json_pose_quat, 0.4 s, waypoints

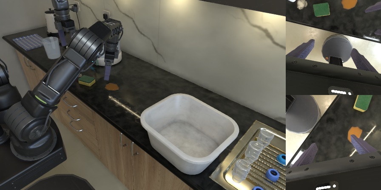R 541 24 192, -10 22 -97, 63 77 11, 101. L 434 178 322, 0 0 -100, 0 -100 0, 110. Camera -39 -827 772, 57 57 -59, 70 -71 0
{"right": {"position": [0.541, 0.024, 0.192], "rotation": [0.083, -0.329, -0.936, -0.090], "gripper": 0.101}, "left": {"position": [0.434, 0.178, 0.322], "rotation": [0.002, 1.000, 0.000, 0.000], "gripper": 0.110}}

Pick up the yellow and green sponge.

{"right": {"position": [0.547, 0.114, 0.148], "rotation": [0.107, -0.435, -0.886, -0.120]}, "left": {"position": [0.433, 0.220, 0.321], "rotation": [0.001, 1.000, 0.000, 0.000]}}
